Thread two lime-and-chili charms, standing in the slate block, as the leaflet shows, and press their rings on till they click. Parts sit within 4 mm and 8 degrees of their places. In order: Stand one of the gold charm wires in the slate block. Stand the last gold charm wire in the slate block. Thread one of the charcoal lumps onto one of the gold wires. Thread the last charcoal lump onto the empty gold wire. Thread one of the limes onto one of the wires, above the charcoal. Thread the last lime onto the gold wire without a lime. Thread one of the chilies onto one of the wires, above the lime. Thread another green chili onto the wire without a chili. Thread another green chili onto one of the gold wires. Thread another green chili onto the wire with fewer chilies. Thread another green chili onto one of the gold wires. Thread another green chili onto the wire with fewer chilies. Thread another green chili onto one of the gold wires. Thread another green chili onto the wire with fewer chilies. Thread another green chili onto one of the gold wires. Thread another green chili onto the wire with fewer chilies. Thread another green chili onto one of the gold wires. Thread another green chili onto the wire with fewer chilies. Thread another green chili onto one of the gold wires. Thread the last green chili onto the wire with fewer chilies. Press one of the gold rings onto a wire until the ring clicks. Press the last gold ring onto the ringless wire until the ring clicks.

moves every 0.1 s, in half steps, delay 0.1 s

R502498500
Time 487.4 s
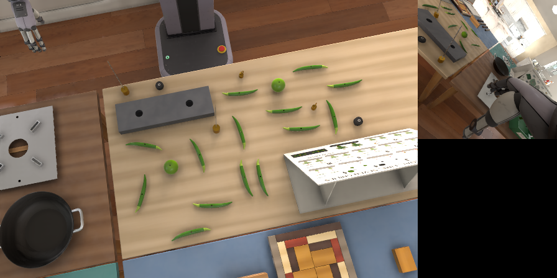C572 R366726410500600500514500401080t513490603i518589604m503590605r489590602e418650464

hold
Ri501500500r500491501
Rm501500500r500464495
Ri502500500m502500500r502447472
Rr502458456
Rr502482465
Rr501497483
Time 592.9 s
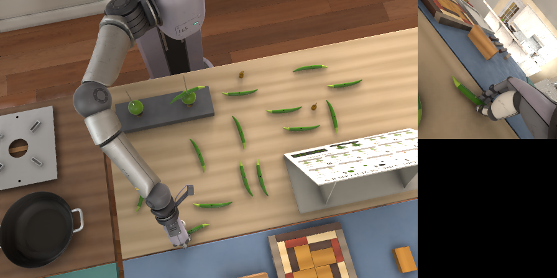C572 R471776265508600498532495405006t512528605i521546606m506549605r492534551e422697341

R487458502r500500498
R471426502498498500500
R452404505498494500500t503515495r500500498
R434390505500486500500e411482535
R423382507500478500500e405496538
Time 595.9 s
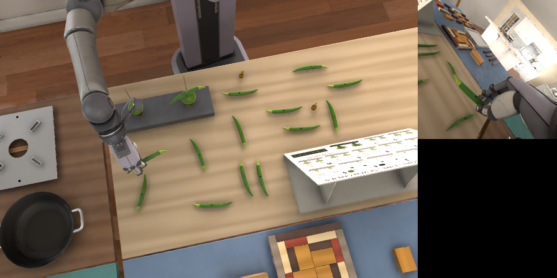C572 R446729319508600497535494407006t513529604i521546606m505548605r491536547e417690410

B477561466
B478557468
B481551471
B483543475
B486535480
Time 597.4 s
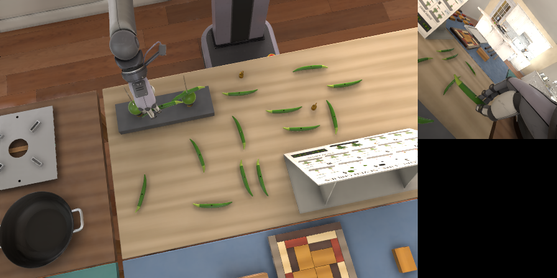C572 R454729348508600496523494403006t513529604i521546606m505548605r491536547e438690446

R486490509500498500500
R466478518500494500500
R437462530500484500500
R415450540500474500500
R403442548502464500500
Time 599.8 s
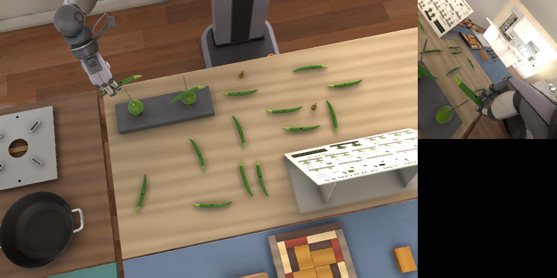C572 R428717360508600498535496406006t513529604i521546606m505548605r491536547e435691451

R502516502
R502514502
R502516502
R502522502
R502532500
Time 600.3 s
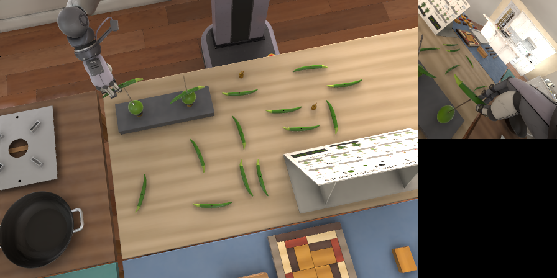C572 R427720360508600498532495405006t513529604i521546606m505548605r491536547e434693452

R502550500t502515495i497490496
R502570500
R502590502
R502604502
R502602502
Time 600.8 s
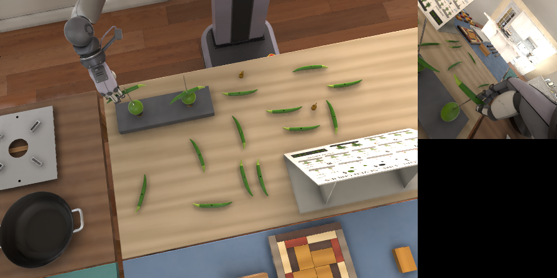C572 R427733360508600498532495406006t513529605i521546606m505548605r491536547e432697454

R502594502
R502574502
R502552502
R502530502
hold
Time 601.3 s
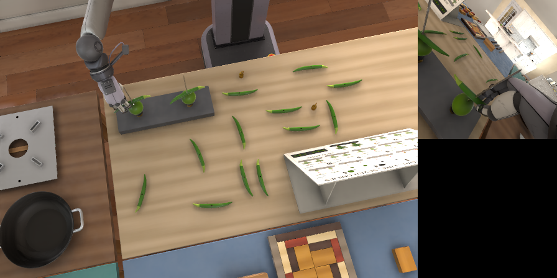C572 R427749360508600498532495406006t513529605i521546606m505548605r491536547e431701454

hold
R502500500
hold
hold
R502496500t502512496i497492497m500496498
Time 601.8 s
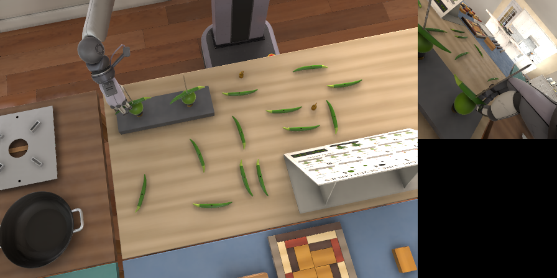C572 R427750360508600498532495406006t513529605i521546606m505548605r491536547e431701454

R502494500t501504499i499497499m500499499
Rt500499500i500501500m500501500
Rt500498500i501502500m500502500
Rt500497500i500503500m500503500
Rt500496500i500504500m500504500
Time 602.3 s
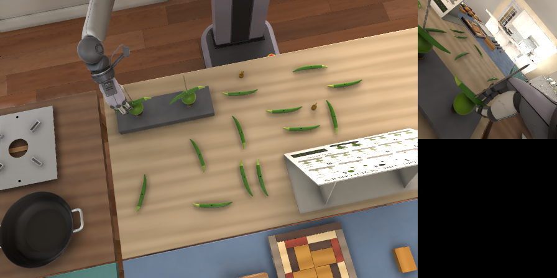C572 R427749360508600498532495406012t513525605i521549606m506551605r491536547e431701454

Ri499508499m500505500r500499504
Ri499506499r501498505
Rt500500499r501498506
Ri500501500r500499504
R502494502t500497500i500504500m500504500r500500503
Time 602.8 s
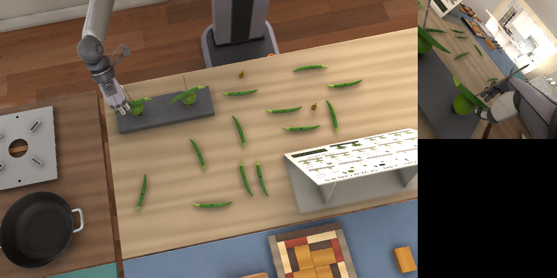C572 R427749360508600498532495406020t513523604i520556605m506556605r492534553e431701454

R500476502t500492500i500507500m500508500
R496450501
R485416501r500500501
R477388502500502502500
R475366505500504502500e512466490
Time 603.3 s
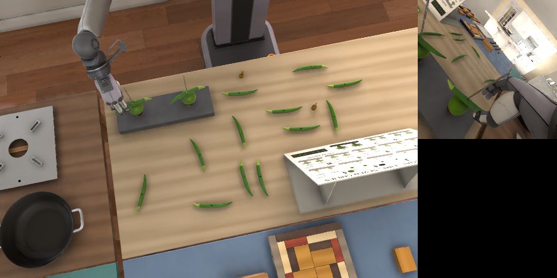C572 R425737360508600498532495405035t513516604i520563605m506563605r492534555e432698453

R480356510e515462489
R499352516500506500500
R523356519500506500500
R558372524500508500500
R588390528500508500500
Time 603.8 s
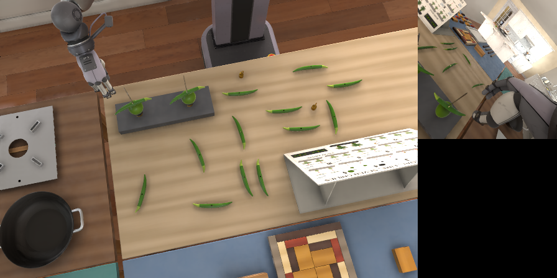C572 R426712362508600497529495404035t513515604i520563605m506563605r492534556e434690453

R614420531500510500500
R633444530500510500500
R643466530500510500500e488512518
R649482528500510500500e494508509
R651494528500510500500e498504502
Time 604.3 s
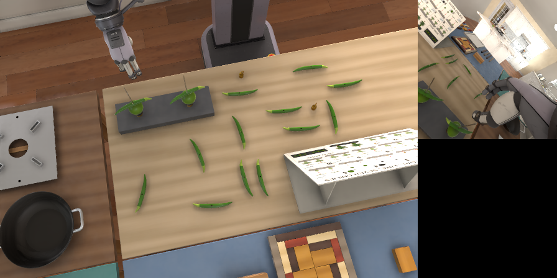C572 R450700368507600497522495403035t513515604i520563605m506563605r492534556e432690458

R652502526500510500500
R652512524500510498500
R653520522498510498500
R651528520498510498500
R649534517500510498500
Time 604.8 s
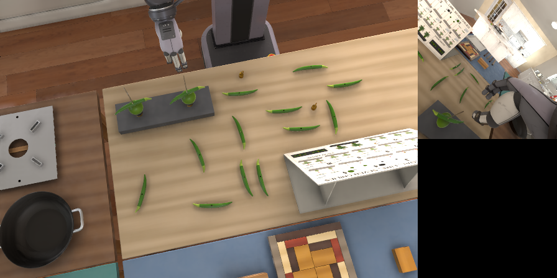C572 R480703372507600496515495401035t513515604i520563605m506563605r492534556e434686456

R648540515500510498500
R646546513500510500500e550450455
R643554508500510500500
R640562505500510500500
R635574500500510498500
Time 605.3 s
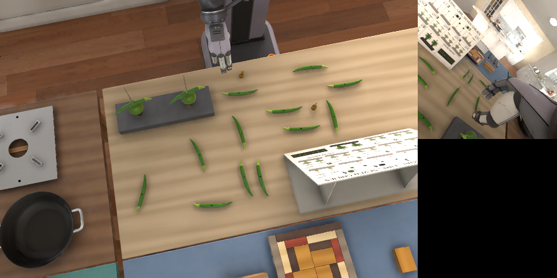C572 R508712374506600495508495400035t513515604i520563605m506563605r492534556e444675447

R629582497498508498500
R620594491498508498500
R611600485498508500500
R600610479500508500500
R593618476500506500500
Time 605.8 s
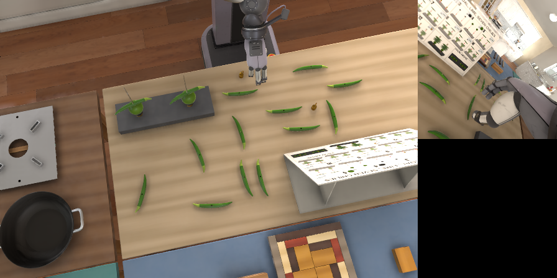C572 R531730372506600495502495400035t513515604i520563605m506563605r492534556e463670434

R581624471500506498500
R571628469e589552434
R560630467e579566440
R549630469e570574447
R534614474498500500500
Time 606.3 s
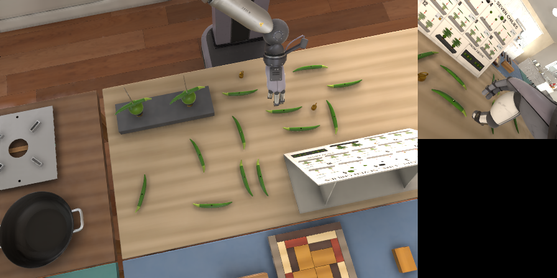C572 R545756366506600495499495400035t513515604i520563605m506563605r492534556e481679421

R522592482
R510558490
hold
hold
hold
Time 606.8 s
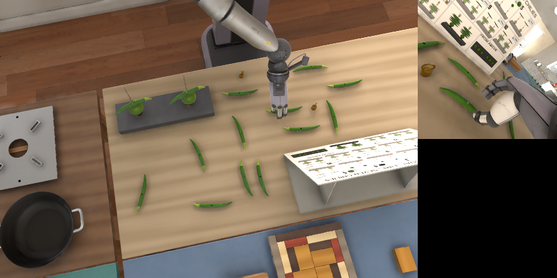C572 R548768363507600495499495400035t513515604i520563605m506563605r492534556e486686418

hold
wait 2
R500510502500502500500t500505500i500495500m500495500
R497520504
R497534504i500495500m500495500
R498538502t500503500i500495500m500495500
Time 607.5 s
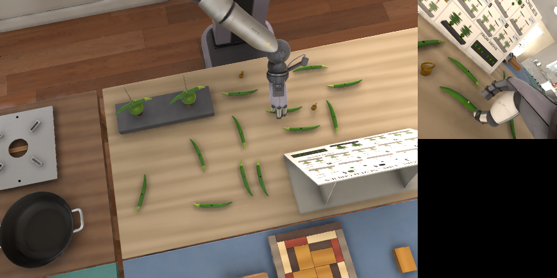C572 R547770363507600495498495400027t513519604i520559605m506559605r492534556e487688417

R500536502t500503500i500495500m500495500
R500530502t500503500i500495500m500495500
Rt500503500i500495500m500495500
Rt500503500i500495500m500495500
Rt500504500i500495500m500495500
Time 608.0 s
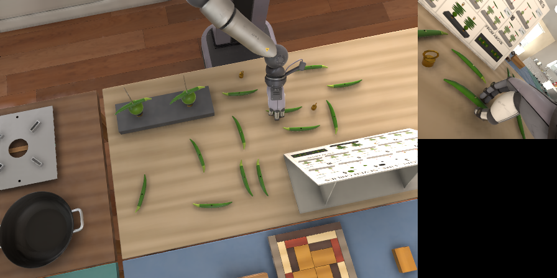C572 R547776364507600495498495400016t513523604i520551605m506552605r492534556e488691416

Ri500495500m500495500
Rt500504500i500495500m500495500
Rt499500500i499494500m500494500
Rt500504499i499498499m499498499
Rt500510497i498497498m499497498r500500498
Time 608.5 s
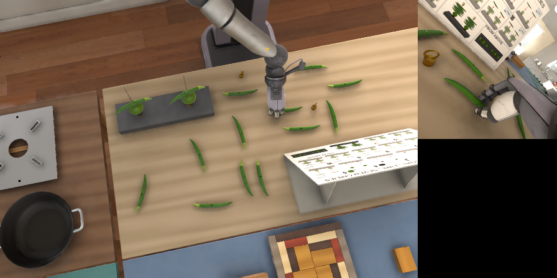C572 R547776363507600494498495400009t513523605i521545606m506545606r492534556e488690416

Rt501516495i498495497m499496497
Rt501517495i499496497r500500497
Rt502517495i499494497m500493497
Ri499493496r500500498
R500500500r500500498
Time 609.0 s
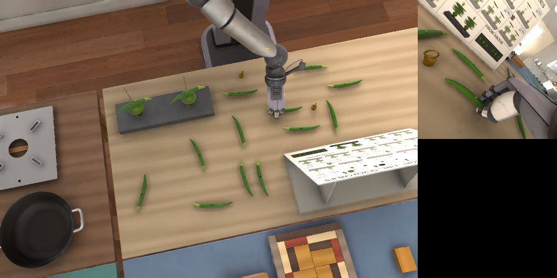C572 R547776364507600495498495400006t513526604i520545606m506545605r492534552e488691416

R492484498r500500498
R478464498
R450440494r500500498
R422424491500502500500e423458530
R400418488
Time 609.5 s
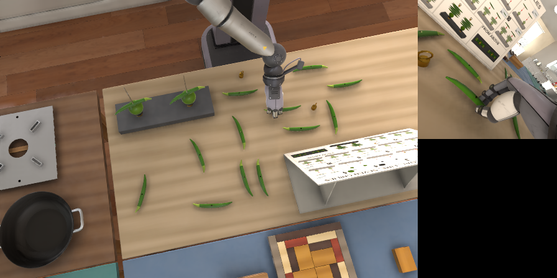C572 R543770363507600494498495400006t513526604i520545605m506545605r492534549e481686418

R387418486r500501498
R381420484500502500500
R380420486
R382416487500502500500
R384410487500502500500r500501499e414486564
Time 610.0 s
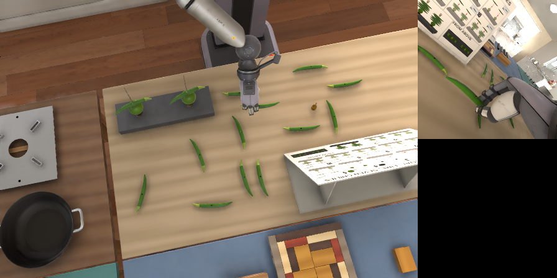C572 R520755359507600494497494400006t513526604i520545605m506545605r492535547e462679429

R388406490500504500500e420492566
R391402495e426496567
R393400505500504500500e429500568
R393402515e431508570
R394404530500504502500e430518574
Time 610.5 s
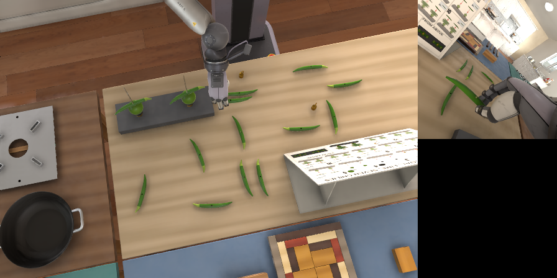C572 R498736358507600494495494400006t513526604i520545605m506545605r492536546e447678442

R394410540
R394416550
R399426555502502500500e436564567
R414440552e447572553
R432456544e462566535
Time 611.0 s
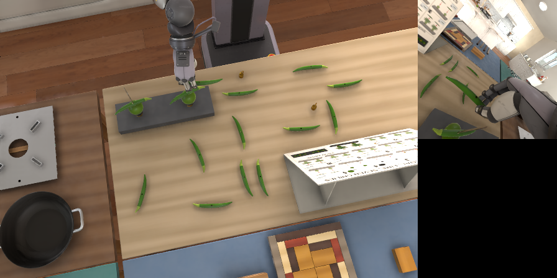C572 R477719366507600493493494400006t513526604i520545605m506545605r492536546e433687456

R455472530e477546522
hold
hold
hold
hold
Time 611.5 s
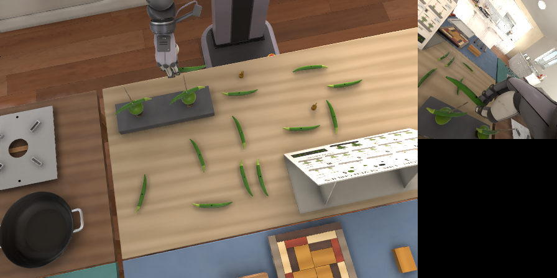C572 R469715371507600494493495400006t513526604i520545605m506545605r492536546e431693459

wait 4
R502504498500498502500
R500510498500496502500
R501516496499494504500i498493498m498492496
R500518498500494502500e499516496
R502518498
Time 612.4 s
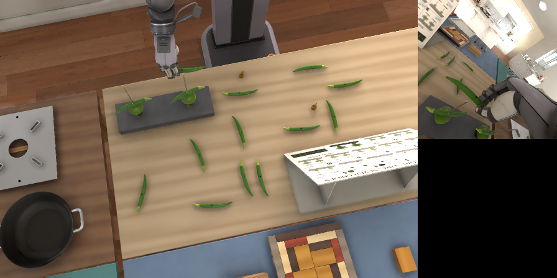C572 R469716370505600494495494400006t513526604i520545606m505545605r492536546e430693459

R502518500
R502516500
R502516500
R502522500
R502530500
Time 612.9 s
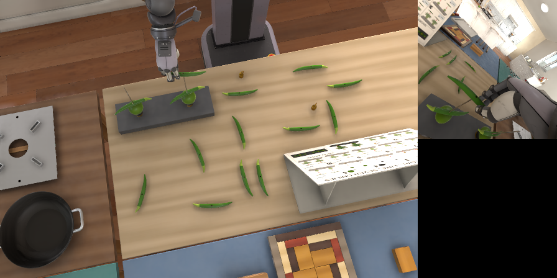C572 R469720370505600494496494400006t513526604i520546606m504545605r492536546e430696459

R502546500
R502562500
R502580500t500515496i498492497
R502592500
R502592500
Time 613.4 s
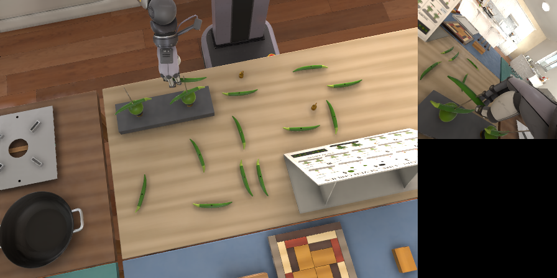C572 R469733370505600494496494400006t513526605i519545606m504545605r492536546e429700460

R502584502
R502566502
R502546502
R502528500
hold
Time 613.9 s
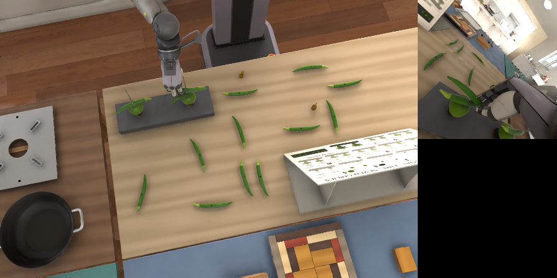C572 R469746370505600494496494400006t513526605i519545606m504545605r492536546e428703461

R502504500
hold
hold
R502496500t500512497i499494498m500495498
Rt500504499i500498499m500498499
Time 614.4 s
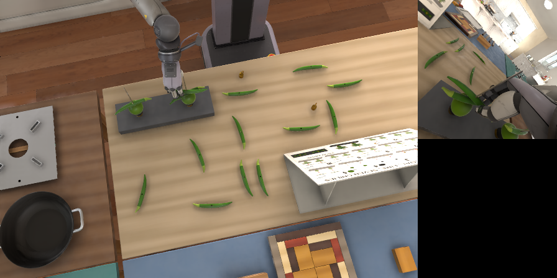C572 R469747370505600494496494400007t513526605i519545606m504545605r492536546e428703461

R502494500t500499500i500501500m500501500
Rt500498500i500502500m500502500
Rt500497500i500503500m500503500
Rt500496500i499504500m500504500
Rt500496500i500509500m500508500r500499504
